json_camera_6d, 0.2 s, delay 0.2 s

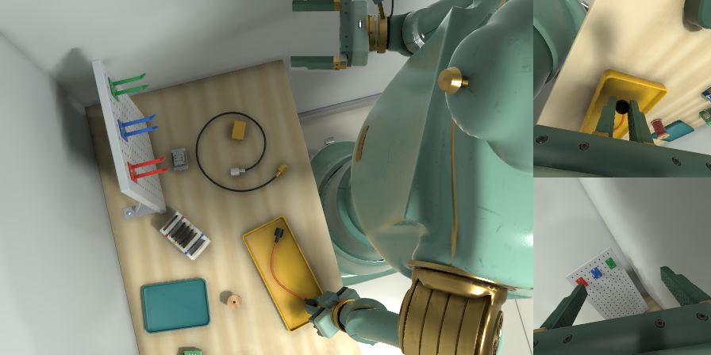R 56 -254 1159, -100 -1 7, 4 -90 42, 110. L 108 291 1497, -44 3 90, -73 57 -37, 18. Camera 2311, 0 -14 -99
{"right": {"position": [0.056, -0.254, 1.159], "rotation": [-0.057, -0.427, -0.903, 0.041, -0.904, 0.425], "gripper": 0.110}, "left": {"position": [0.108, 0.291, 1.497], "rotation": [0.524, 0.819, 0.233, -0.729, 0.573, -0.373], "gripper": 0.018}}

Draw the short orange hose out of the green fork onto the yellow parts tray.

{"right": {"position": [0.056, -0.254, 1.159], "rotation": [-0.057, -0.426, -0.903, 0.041, -0.904, 0.425], "gripper": 0.110}, "left": {"position": [0.109, 0.290, 1.492], "rotation": [0.524, 0.819, 0.233, -0.730, 0.573, -0.374], "gripper": 0.030}}
